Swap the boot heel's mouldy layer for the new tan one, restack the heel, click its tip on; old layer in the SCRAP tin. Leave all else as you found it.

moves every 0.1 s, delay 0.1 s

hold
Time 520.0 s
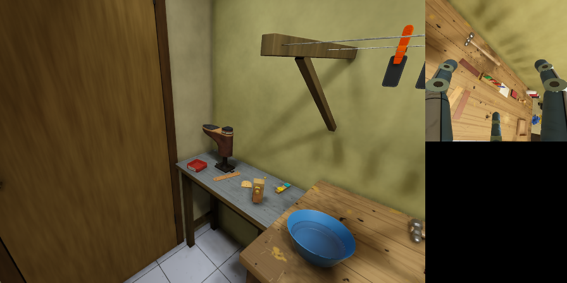C523 R633556314576558530558459430142t500418647i571541647m429541647e536520223 E495522

E496507
E489520
E484530
E485526
hold
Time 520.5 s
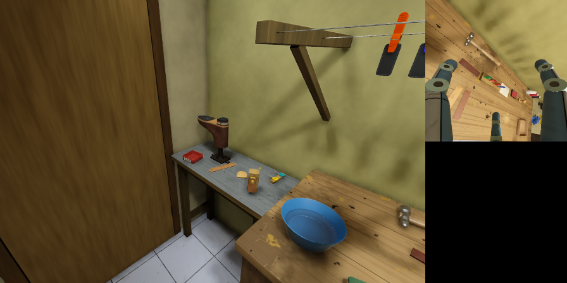C527 R629554320575558533561459433142t500418647i571541647m429541647e536518225 E492527

hold
hold
hold
hold
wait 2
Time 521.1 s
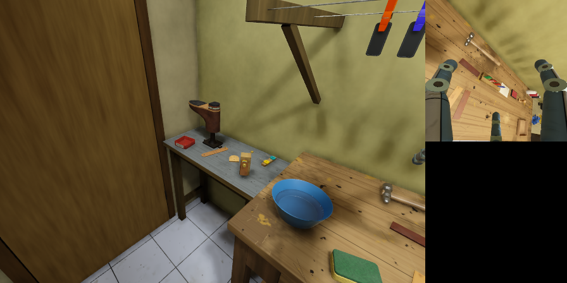C529 R626553323574558535563459434142t500418647i571541647m429541647e536517226 E491529

B501501500
B502503499
B503507497
B505510496
B507513495
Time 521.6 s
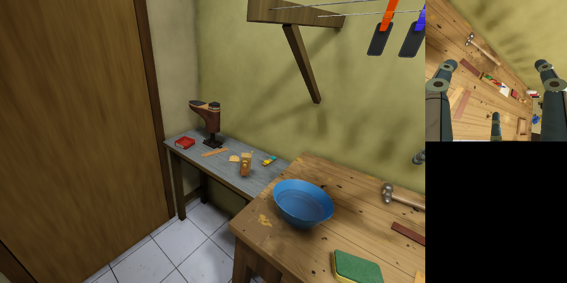C529 R626554323574558535563459434142t500418647i571541647m429541647e536517226 E491529

B508515494
B509518493
B511520492
B512523491
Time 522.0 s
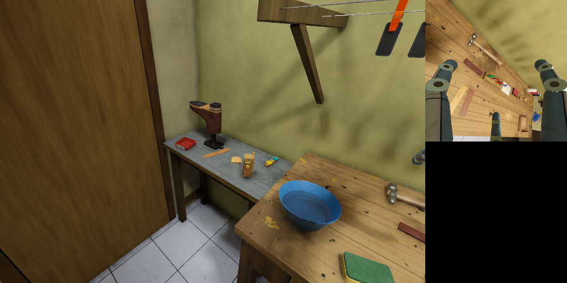C529 R626553323574558535563459434142t500418647i571541647m429541647e536517226 E491529

B513525490
B515527489
B516530488
B517532488
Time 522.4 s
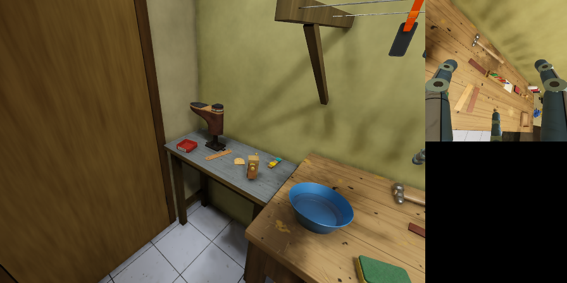C529 R626554323574558535563459434142t500418647i571541647m429541647e538517225 E491529

B518533487
B519535486
B519536486
B520537486
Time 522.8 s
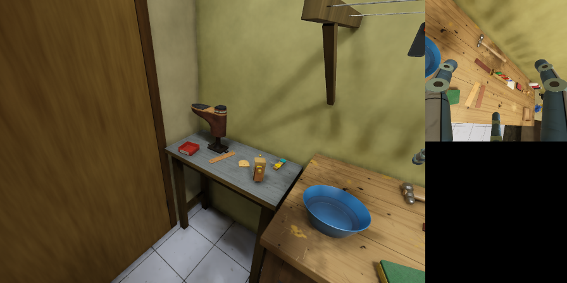C529 R626553323574558535563459434142t500418647i571541647m429541647e539517225 E491529

B520538485
B521539484
B521539484
B522540484
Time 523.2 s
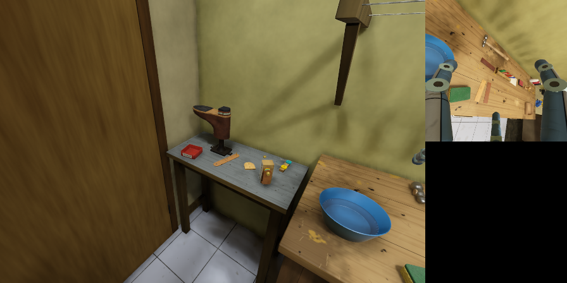C529 R626553323574558535563459434142t500418647i571541647m429541647e536517226 E491529

B521539485
B521539485
B521539485
B521538485
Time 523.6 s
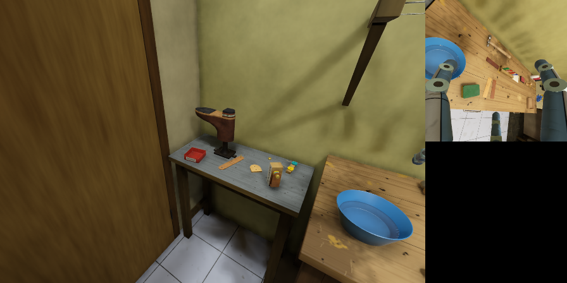C529 R626553323574558535563459434142t500418647i571541647m429541647e539517225 E491529

B520537485
B520537485
B519535486
B518533487
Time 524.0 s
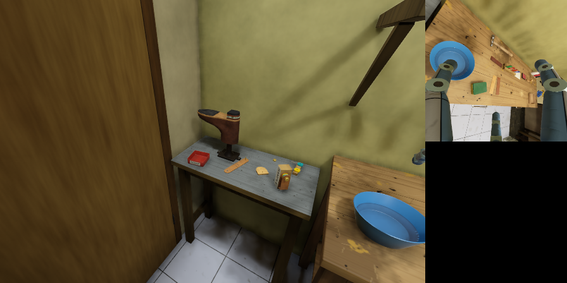C529 R626553323574558535563459434142t500418647i571541647m429541647e537517226 E491529

B517532488
B516531488
B515529488
B514526489
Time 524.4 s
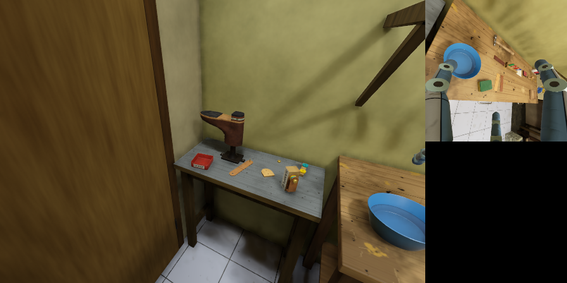C529 R626553323574558535563459434142t500418647i571541647m429541647e537517226 E491529

B513524491
B511521492
B510519493
B508516494
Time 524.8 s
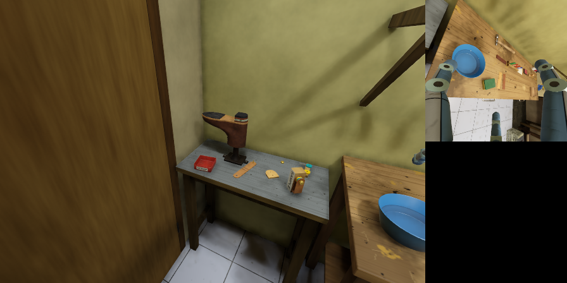C529 R626553323574558535563459434142t500418647i571541647m429541647e537517226 E491529

B507513495
B506510496
B504507497
B502504498
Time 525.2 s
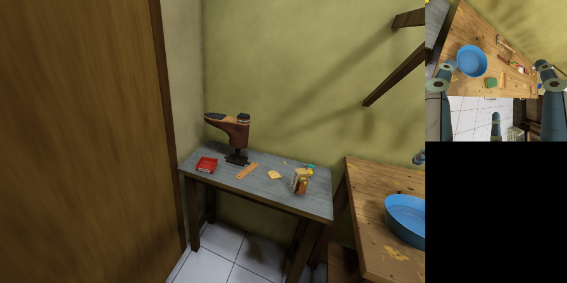C529 R626553323574558535563459434142t500418647i571541647m429541647e537517225 E491529

B501502499
B505501499
B512502497
B521504496
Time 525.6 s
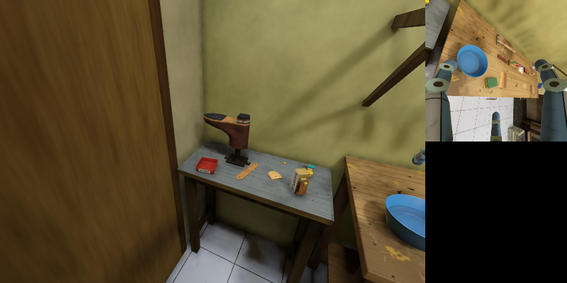C529 R626553323574558535563459434142t500418647i571541647m429541647e536517227 E491529

B529505494
B537507492
B544508491
B550509490
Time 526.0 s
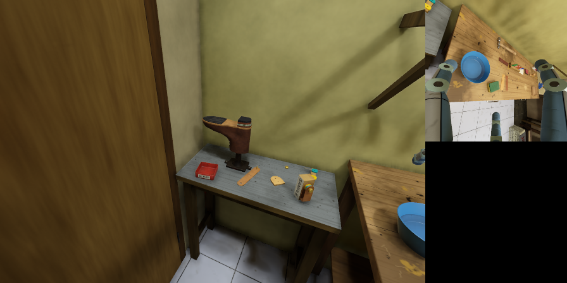C529 R626553323574558535563459434142t500418647i571541647m429541647e536517226 E491529

B555509489
B561510488
B564510487
B567511486
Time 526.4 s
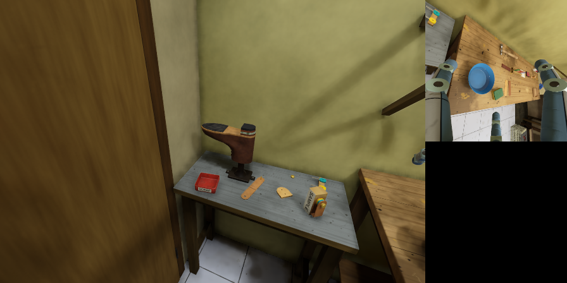C529 R626553323574558535563459434142t500418647i571541647m429541647e538517222 E491529

B569512485
B571512485
B570511486
B569511486
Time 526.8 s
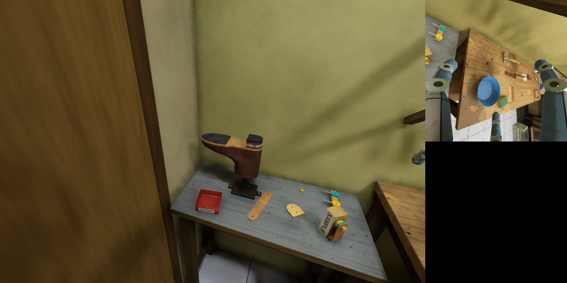C529 R626553323574558535563459434142t500418647i571541647m429541647e537517226 E491529

B566511486
B563511487
B559510488
B555509489
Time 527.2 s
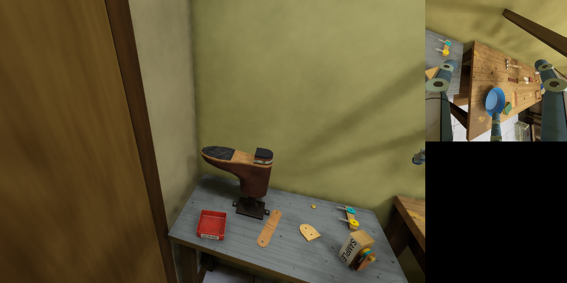C529 R626553323574558535563459434142t500418647i571541647m429541647e538517223 E491529

B549508490
B544508491
B535506492
B528505494
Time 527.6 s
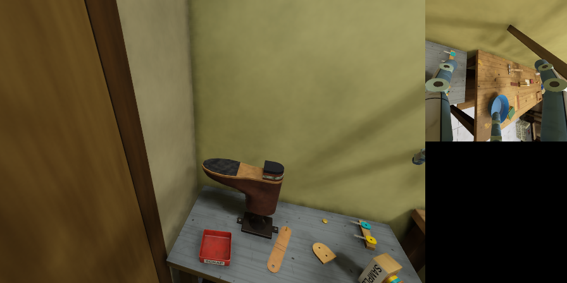C529 R626553323574558535563459434142t500418647i571541647m429541647e537517225 E491529

B520504496
B512502498
hold
hold
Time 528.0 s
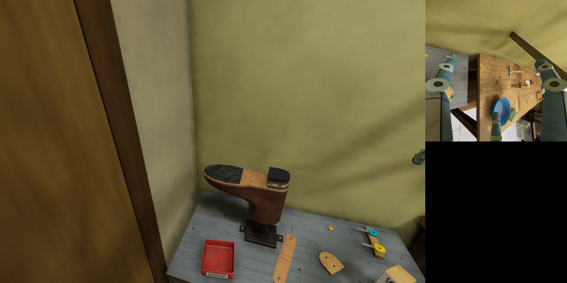C529 R626553323574558535563459434142t500418647i571541647m429541647e537517225 E491529

hold
hold
hold
hold
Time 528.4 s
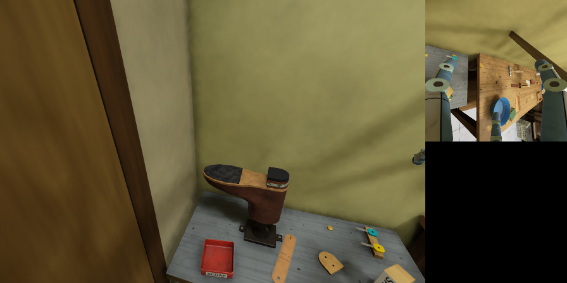C529 R626553323574558535563459434142t500418647i571541647m429541647e536517226 E491529

hold
R493500502499499502500t500508500i493496500m507496500
R484500505498497504500t500512500i490494500m510494500
R471499509498494507500t500511500i490494500m510494500
R460498513497492510500t500509499i491495499m509495499
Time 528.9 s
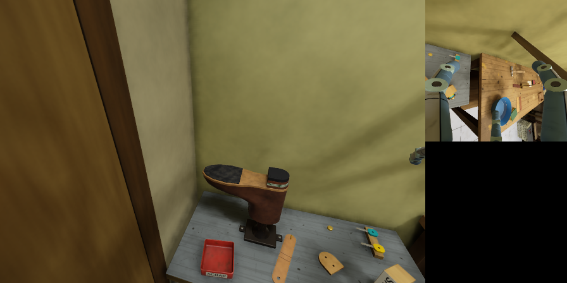C529 R619554325569563537568461438126t500429647i561535647m439535647e537517224 E491529

R452499516496490513500t500506500i491495500m509495500
R448499518496488514500t500505500i497498500m503498500
R448499517497488514500t500505500i496498500m504498500
R447500517498488514500t500498500i495497500m505497500
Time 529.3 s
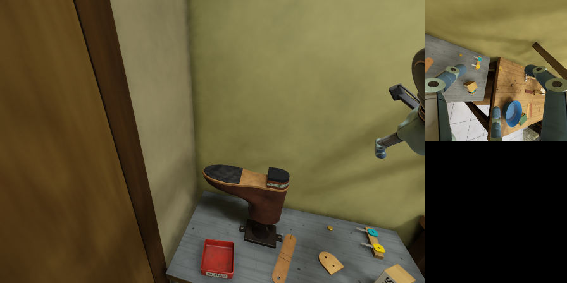C529 R600553331552574542581471450112t500435647i555532647m445532647e541517223 E491529

R450500516498488513500t500508501i481489499m519489499
R455500515499489512500t500502500i499500500m501500500
R467500511499492509500t500510500i492495500m508495500
R479500508500495506500t500499499i509505500m491505500
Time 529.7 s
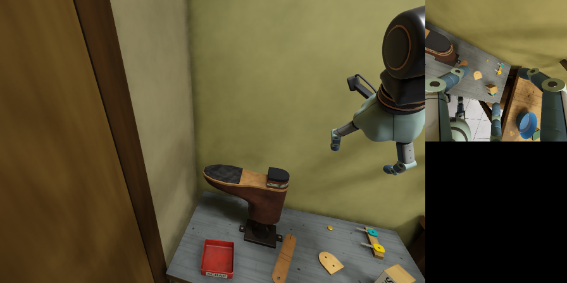C529 R580553338532583547592485464094t500440647i545526647m455526647e545516224 E491529

R489500504500497503500
hold
R500500500
hold
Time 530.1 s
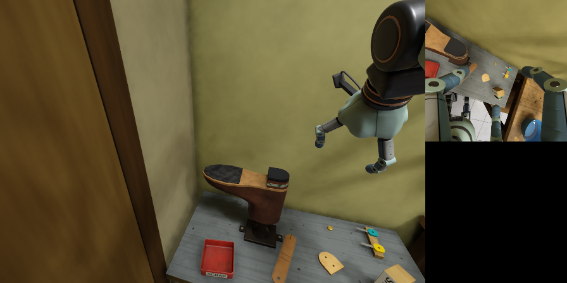C529 R576553339527584547594488467105t500439646i552530647m448530647e545516225 E491529

hold
R497504504498500502500t500514500i490494500m510494500
R492508508495500503500
R487514515491500505500i490494500m510494500
R482521520487499507500t500499500i497499500m503499500
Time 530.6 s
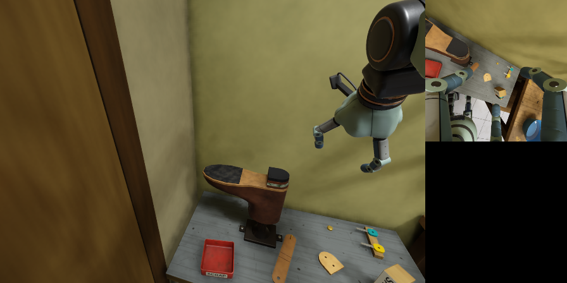C529 R573556341525587543594489468085t500451647i544525647m456525647e547516232 E491529

R478526526485499508500t500508499i486492498m514492498
R474530529484500509500t500501500i498499500m502499500
R473531530484500509500t500509499i489494498m511494498
R474531529485499509500t500498501i505503501m495503501
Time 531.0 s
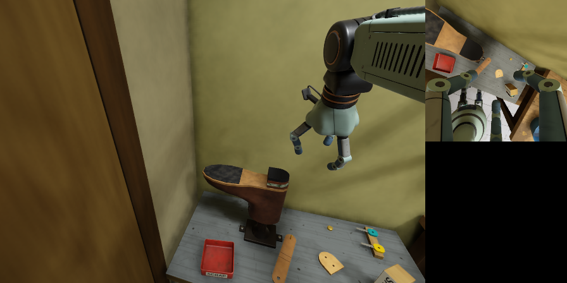C529 R563568352513597522595494470070t500456646i536521646m464521646e550519255 E491529

R475532528487499508500t500498500
R477532526488500507500
R481528520491500506500t500498500
R488523513496500504500
